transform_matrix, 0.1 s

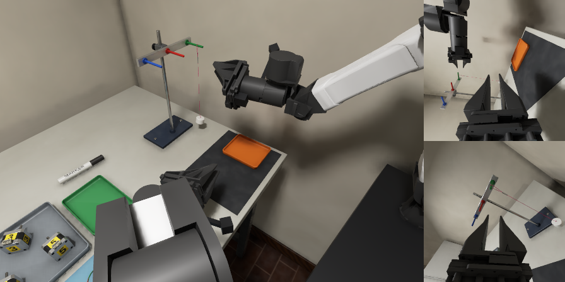R 604 -174 280, 94 35 -2, 12 -36 -93, 23. L 440 -7 130, 35 -93 -3, -28 -8 -96, 19. Camera 180 246 557, 54 -51 -67, -68 -73 0
right matrix: 0.332 0.116 0.936 0.604 -0.864 -0.362 0.351 -0.174 0.379 -0.925 -0.020 0.280; gripper: 0.023
left matrix: -0.891 -0.283 0.354 0.440 -0.346 -0.080 -0.935 -0.007 0.293 -0.956 -0.027 0.130; gripper: 0.019

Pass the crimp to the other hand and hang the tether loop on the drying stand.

right matrix: 0.327 0.121 0.937 0.590 -0.865 -0.360 0.349 -0.177 0.380 -0.925 -0.013 0.281
left matrix: -0.891 -0.284 0.353 0.440 -0.345 -0.080 -0.935 -0.007 0.294 -0.955 -0.027 0.130
